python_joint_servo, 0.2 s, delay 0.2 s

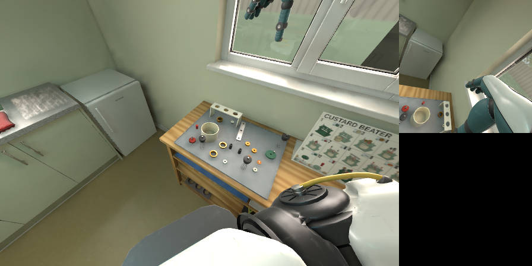R joints 26 142 117 129 -46 21, 379 -365 1476, 23 0 -97, 97 2 23, 96, tips 15 -12 123, 21 106 124, 4 106 125, -13 107 122, -28 104 102. Torso joints 440. Base. Head -25 48. Camera 61 -38 1542, 61 -28 -74, -42 -91 0
arm.servo_j([0.449, 2.471, 2.036, 2.255, -0.801, 0.368])
arm.gripper.move(0.096)
arm.move_thumb(0.015, -0.012, 0.123)
arm.move_index(0.021, 0.106, 0.124)
arm.move_middle(0.004, 0.106, 0.125)
arm.move_ring(-0.013, 0.107, 0.122)
arm.move_little(-0.028, 0.104, 0.102)
torso.move(0.440)
base.move(0.000, 0.000, 0.000)
head.move(-0.438, 0.836)

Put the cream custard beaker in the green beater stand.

arm.servo_j([0.398, 2.286, 2.034, 2.052, -0.869, 0.404])
